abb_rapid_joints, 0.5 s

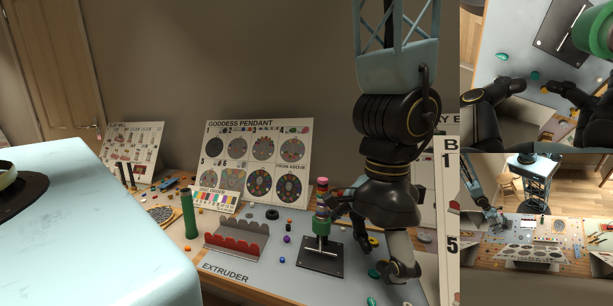R joints 5 43 -2 127 17 9 -72, 561 -49 815, 3 2 -100, 66 75 3, 31, tips 0 -28 158, 30 124 157, 0 26 160, -30 125 157. Torso joints 564. Camera 153 -163 1141, 59 77 -26, 78 -62 -8
MoveAbsJ [4.8,43.3,-1.8,126.6,17.3,9.1,-71.8], vmax, fine, tool0;
g_MoveTo 30.5;
Set_thumb [0.0,-28.1,158.1];
Set_index [30.3,124.2,157.1];
Set_middle [0.0,25.7,159.9];
Set_ring [-30.3,124.9,156.7];
Set_torso [564.3];

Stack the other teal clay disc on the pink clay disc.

MoveAbsJ [5.4,45.0,-1.3,125.9,17.2,8.1,-71.9], vmax, fine, tool0;
g_MoveTo 30.6;
Set_thumb [0.0,-28.2,157.3];
Set_index [30.3,124.3,157.0];
Set_middle [0.0,25.8,159.9];
Set_ring [-30.3,124.5,157.1];
